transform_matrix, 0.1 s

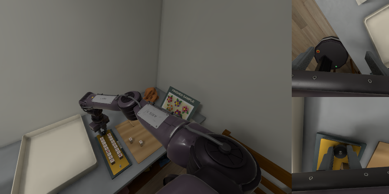R 644 -228 40, 0 -1 -100, 12 -99 1, 27. L 444 267 291, 0 0 -100, 67 -75 0, 110. Base. Camera 117 -66 668, 54 -61 -58, -75 -66 0
right matrix: 0.993 0.119 0.003 0.644 0.119 -0.993 -0.007 -0.228 0.002 0.008 -1.000 0.040; gripper: 0.027
left matrix: 0.746 0.665 -0.003 0.444 0.665 -0.746 0.000 0.267 -0.003 -0.002 -1.000 0.291; gripper: 0.110
base: 0.000 0.000 0.000

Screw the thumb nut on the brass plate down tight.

right matrix: 0.947 -0.320 -0.002 0.643 -0.320 -0.947 -0.008 -0.227 0.001 0.008 -1.000 0.040; gripper: 0.021
left matrix: 0.746 0.665 -0.003 0.443 0.665 -0.746 0.001 0.267 -0.002 -0.002 -1.000 0.292
